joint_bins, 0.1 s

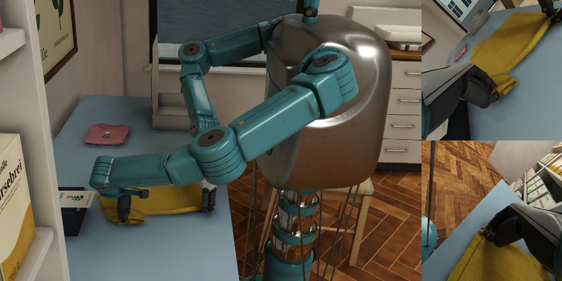R joints 80 3 -118 98 54 -32 25, 296 109 14, 0 -5 -100, 2 100 -5, 0, tips 16 43 121, 21 57 124, 4 59 124. L joints 68 30 -86 55 115 -58 -82, 526 169 15, 0 0 -100, 1 100 0, 5, tips 16 -39 122, 21 -57 124, 5 -61 124. Torso joints 357. Base. Camera 372 1104 710, -7 -90 -44, -100 5 5

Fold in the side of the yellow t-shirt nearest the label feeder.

128 128 128 128 128 128 128 8 128 125 129 128 129 128 128 128 128 128 128 128 128 128 128 128 30 128 129 128 128 128 128 128 128 128 128 128 128 128
